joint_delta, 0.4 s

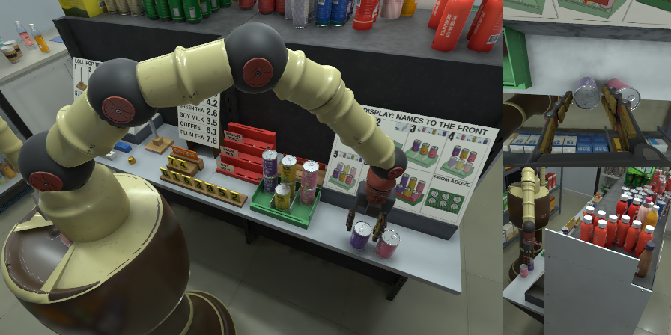R joints 39 54 16 68 0 42 117, 587 -454 949, -1 0 -100, 41 -91 0, 63. Torso joints 412. Base. Camera 33 -592 1702, 48 54 -69, 70 -71 -6

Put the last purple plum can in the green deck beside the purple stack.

R500511476516500495500481 B500500500
